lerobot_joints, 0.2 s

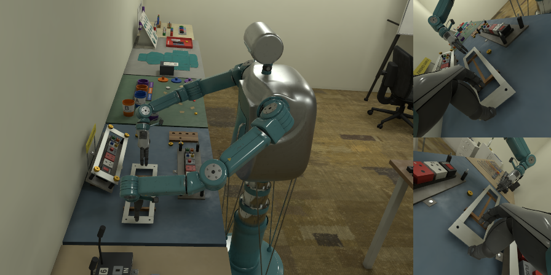R joints 66 22 -75 55 101 -60 -71, 534 -96 59, 0 0 -100, 0 100 0, 59, tips 15 9 124, 24 84 126, 7 84 125. L joints 56 30 -42 45 87 -82 -92, 535 274 58, 0 0 -100, 0 100 0, 56, tips 15 -12 124, 21 -82 126, 4 -83 125. Torso joints 348. Base. Camera 440 1380 1023, -11 -87 -49, -99 7 9
{"right_j1.pos": 65.6, "right_j2.pos": 21.7, "right_j3.pos": -75.5, "right_j4.pos": 55.4, "right_j5.pos": 101.5, "right_j6.pos": -59.6, "right_j7.pos": -70.7, "right_grip.pos": 62, "right_thumb_x.pos": 14.6, "right_thumb_y.pos": 9.4, "right_thumb_z.pos": 123.9, "right_index_x.pos": 24.4, "right_index_y.pos": 83.6, "right_index_z.pos": 125.5, "right_middle_x.pos": 6.6, "right_middle_y.pos": 83.6, "right_middle_z.pos": 125.2, "left_j1.pos": 55.8, "left_j2.pos": 29.8, "left_j3.pos": -42.4, "left_j4.pos": 45.1, "left_j5.pos": 86.8, "left_j6.pos": -81.6, "left_j7.pos": -91.8, "left_grip.pos": 58, "left_thumb_x.pos": 15.4, "left_thumb_y.pos": -11.5, "left_thumb_z.pos": 124.1, "left_index_x.pos": 21.0, "left_index_y.pos": -82.2, "left_index_z.pos": 125.5, "left_middle_x.pos": 4.2, "left_middle_y.pos": -82.5, "left_middle_z.pos": 125.1, "t1.pos": 348.5, "forward.pos": 0.0, "left.pos": 0.0, "turn_left.pos": 0.0}

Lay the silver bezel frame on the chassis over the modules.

{"right_j1.pos": 64.6, "right_j2.pos": 20.5, "right_j3.pos": -75.5, "right_j4.pos": 53.2, "right_j5.pos": 101.1, "right_j6.pos": -59.0, "right_j7.pos": -72.2, "right_grip.pos": 62, "right_thumb_x.pos": 14.8, "right_thumb_y.pos": 9.4, "right_thumb_z.pos": 124.0, "right_index_x.pos": 24.3, "right_index_y.pos": 83.5, "right_index_z.pos": 125.5, "right_middle_x.pos": 6.3, "right_middle_y.pos": 84.4, "right_middle_z.pos": 125.7, "left_j1.pos": 55.5, "left_j2.pos": 28.6, "left_j3.pos": -42.4, "left_j4.pos": 42.3, "left_j5.pos": 86.4, "left_j6.pos": -80.6, "left_j7.pos": -94.0, "left_grip.pos": 59, "left_thumb_x.pos": 15.6, "left_thumb_y.pos": -11.2, "left_thumb_z.pos": 124.1, "left_index_x.pos": 21.0, "left_index_y.pos": -82.1, "left_index_z.pos": 125.5, "left_middle_x.pos": 4.3, "left_middle_y.pos": -82.7, "left_middle_z.pos": 125.1, "t1.pos": 348.4, "forward.pos": 0.0, "left.pos": 0.0, "turn_left.pos": 0.0}
